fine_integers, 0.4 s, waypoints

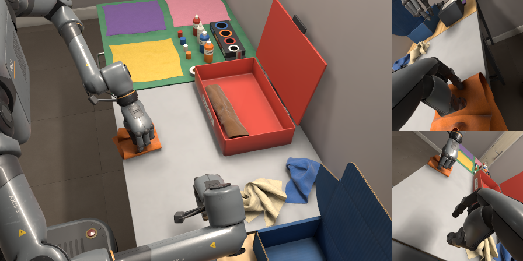R 485 -298 108, 2 8 -100, 13 99 8, 20, tips 17 21 124, 26 71 125, 6 44 75, -13 41 66. L 376 30 19, -1 0 -100, -40 92 0, 6, tips 17 -31 124, 25 -63 125, 6 -44 75, -13 -40 66. Base. Camera 300 -844 971, 20 67 -72, 96 -28 1
48487,-29779,10771,2072,31196,1293,1964,1685,2140,12358,2569,7097,12540,560,4411,7479,-1314,4063,6649,37643,3040,1917,6458,-30697,-61,622,1685,-3075,12351,2494,-6299,12508,560,-4396,7475,-1311,-4021,6649,0,0,0

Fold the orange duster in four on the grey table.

48482,-29754,10794,2072,31196,1287,1977,1677,2152,12358,2577,7083,12539,560,4347,7408,-1328,4087,6706,37293,4708,1746,9166,-29992,-73,643,1690,-3022,12358,2478,-6264,12528,560,-4362,7407,-1341,-3994,6640,5,1,5
